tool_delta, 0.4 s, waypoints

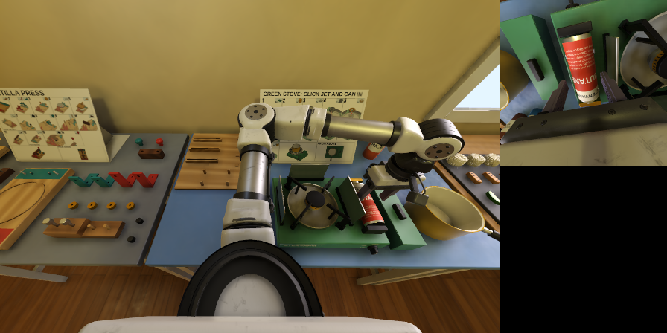R 369 444 256, 1 100 0, -100 1 -3, 62. Base. Head 0 50. Camera 567, 0 77 64, 100 0 0

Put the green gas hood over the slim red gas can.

R506479494500500426500 B500500500
